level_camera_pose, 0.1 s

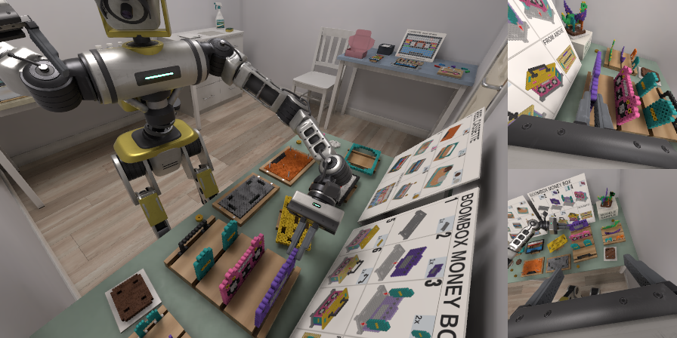R -354 129 358, 59 73 -35, -58 8 -81, 110. L 99 447 269, -48 49 -72, -83 0 56, 9. Base. Camera 1325, 2 64 77, 100 -3 0
R412532340559573465442508419110 L525612317452549428417500556009 B500500500

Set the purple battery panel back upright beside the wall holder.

L525612317451549427417500556000
